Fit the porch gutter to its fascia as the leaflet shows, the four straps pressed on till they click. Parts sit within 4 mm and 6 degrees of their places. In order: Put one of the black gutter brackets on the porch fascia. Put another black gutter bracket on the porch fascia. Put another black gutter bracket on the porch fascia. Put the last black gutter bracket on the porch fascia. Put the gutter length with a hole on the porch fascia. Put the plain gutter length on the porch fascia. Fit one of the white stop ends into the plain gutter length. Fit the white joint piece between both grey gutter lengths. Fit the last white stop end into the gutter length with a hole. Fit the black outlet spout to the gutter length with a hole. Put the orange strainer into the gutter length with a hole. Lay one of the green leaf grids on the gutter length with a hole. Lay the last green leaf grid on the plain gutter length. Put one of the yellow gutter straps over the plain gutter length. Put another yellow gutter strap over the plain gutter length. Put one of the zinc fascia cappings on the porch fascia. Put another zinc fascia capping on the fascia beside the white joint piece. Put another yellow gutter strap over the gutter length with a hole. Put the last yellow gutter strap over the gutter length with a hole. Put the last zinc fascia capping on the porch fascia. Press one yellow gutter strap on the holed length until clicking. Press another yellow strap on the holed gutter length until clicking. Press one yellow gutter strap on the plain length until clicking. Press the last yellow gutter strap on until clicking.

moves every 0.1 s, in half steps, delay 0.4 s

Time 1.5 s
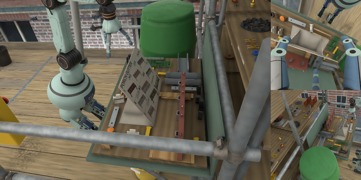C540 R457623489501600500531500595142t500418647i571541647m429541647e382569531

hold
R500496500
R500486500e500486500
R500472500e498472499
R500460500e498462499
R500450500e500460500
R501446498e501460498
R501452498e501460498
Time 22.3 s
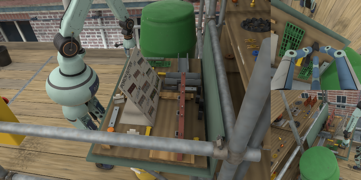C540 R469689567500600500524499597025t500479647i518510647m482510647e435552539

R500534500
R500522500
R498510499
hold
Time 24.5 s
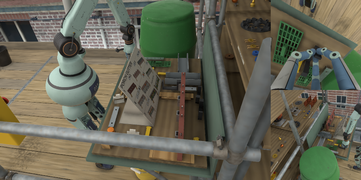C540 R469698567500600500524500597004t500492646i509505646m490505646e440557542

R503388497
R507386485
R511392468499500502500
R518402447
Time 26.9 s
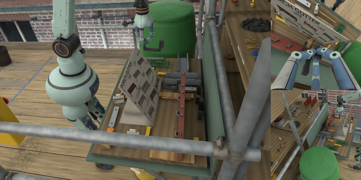C540 R497623483498600502520499598003t500492645i509505646m490505646e419539503

R531580414500498500500
R529580415
R526580423t500509495i483494490
R518578447
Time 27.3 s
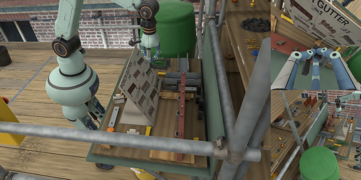C540 R503639463498600501519500598003t500492645i509505646m490505646e432547493

R511578468
R506558487
R501538496
R500518500
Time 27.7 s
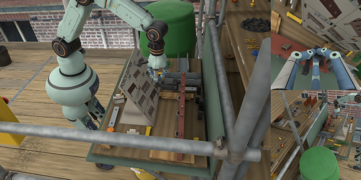C540 R509656446497600502519499598003t500492645i509505646m490505646e443558482

hold
hold
hold
R502504501500498494500
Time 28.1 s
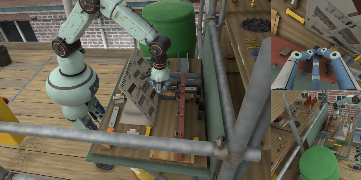C540 R510667443497600501519499598003t500492645i509505646m490505646e446562480

R503508500499496489500
R504512498501496490500
R501518498500498494500
R503528500
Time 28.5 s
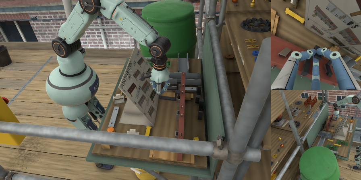C540 R510667443498600501519499598003t500492645i509505646m490505646e446562480

R502534501
R500532500
R500526500
R500514500i482493490m519493489
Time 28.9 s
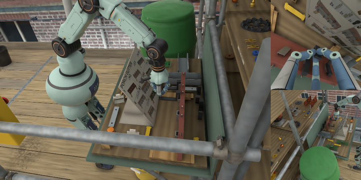C540 R511670443504600501516499599003t500492645i509505646m490505646e446562480

R500504500
hold
hold
Rt500504498i491497495m510496495
